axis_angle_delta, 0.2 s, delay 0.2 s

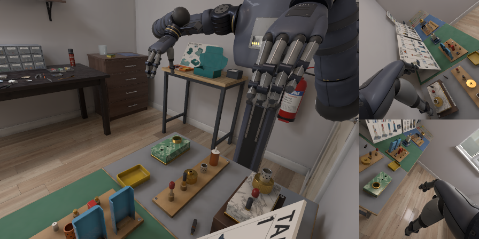R 426 -257 245, 0 0 -100, 100 0 0, 96, tips 15 -12 123, 24 105 124, 6 106 125, -10 39 70, -22 39 64. L 588 165 323, 0 0 -100, -100 0 0, 96, tips 15 12 123, 21 -106 124, 4 -106 125, -13 -107 122, -28 -104 102. Camera 940 250 404, -71 -56 -44, -64 76 7

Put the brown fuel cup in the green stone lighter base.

right position: 0.4 1.8 -0.2; rotation: 0.01 0.01 -1.00 1.7; gripper: 7.7; thumb: 0.0 1.4 0.1; index: 0.0 -1.6 0.1; middle: 0.0 -1.3 0.0; ring: 0.0 0.1 -0.4; little: 0.0 0.0 -0.4
left position: 0.1 0.0 0.4; rotation: 0.25 -0.97 0.01 0.4
